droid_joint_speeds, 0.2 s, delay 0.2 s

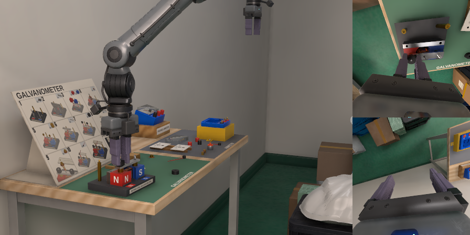R joints -30 108 15 103 -70 11 112, 392 -526 428, 0 0 -100, 0 100 0, 94. L joints 28 65 -70 51 -46 4 -122, 309 648 91, 0 0 -100, -26 -96 0, 22. Torso joints 727. Base. Camera -483 1720 452, 49 -85 -18, -87 -50 1

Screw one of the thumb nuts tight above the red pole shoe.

[0.00, 0.00, 0.00, 0.00, 0.00, 0.00, 0.00, 0.00, 0.04, 0.00, -0.07, 0.00, 0.03, 0.03, -0.31, 1.00, 0.000, 0.000, 0.000, 0.00]
